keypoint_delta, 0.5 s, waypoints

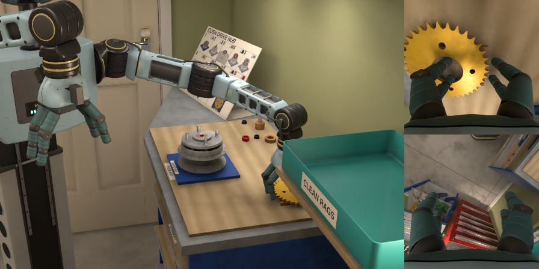R -240 414 872, 0 100 0, 73 0 68, 112, tips 19 -66 131, 19 66 131, -19 66 131, -19 -66 131. L 232 754 1287, 0 100 0, -97 0 -23, 67, tips 19 42 131, 19 -41 131, -19 -40 131, -19 42 131. Base. Camera 785, 0 41 91, 100 0 0

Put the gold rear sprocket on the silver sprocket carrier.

R500500500499500501499500501 L501503500504501501495500499t500499500i500501500m500500500r500498500 B500500500
